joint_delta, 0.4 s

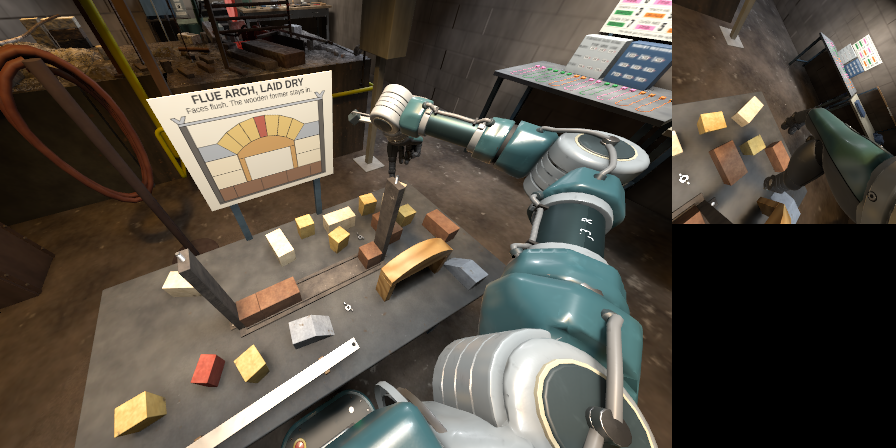R joints 101 71 -100 94 56 -94 78, 531 -477 294, -15 -8 -99, 50 -87 -1, 81, tips 15 -1 125, 24 95 126, 7 95 126, -10 40 66, -22 39 59. Torso joints 684. Base. Camera 122 -43 683, 58 -32 -75, -48 -88 0

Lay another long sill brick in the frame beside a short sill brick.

R410577479455466607606500t500499500i500500500m500500500r500500500l500500500 T501 B500500500
